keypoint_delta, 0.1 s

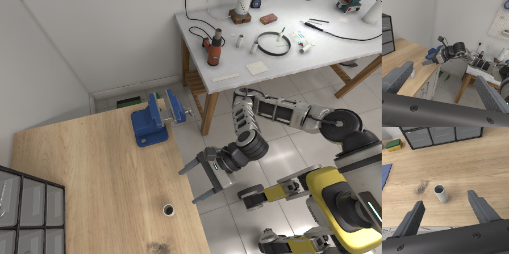R 16 552 99, -71 61 -36, -44 2 90, 77. L 285 342 -129, -57 21 79, 81 1 58, 110. Camera 715, 3 89 46, 100 -3 0

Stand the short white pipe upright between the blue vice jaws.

R482529467505505502502502501 L500500500500500500500500500
